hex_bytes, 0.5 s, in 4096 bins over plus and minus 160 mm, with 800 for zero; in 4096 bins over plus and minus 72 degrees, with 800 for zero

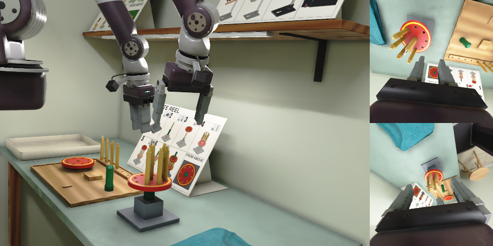R -6 122 801, -14 94 31, -92 -1 -39, 94. L -112 190 1008, 12 99 9, -62 0 79, 36. Base. Camera 1225, 1 17 99, 100 -7 0

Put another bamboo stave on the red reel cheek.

8038037FE800800800000674D5C9EF8008008009EB800800800
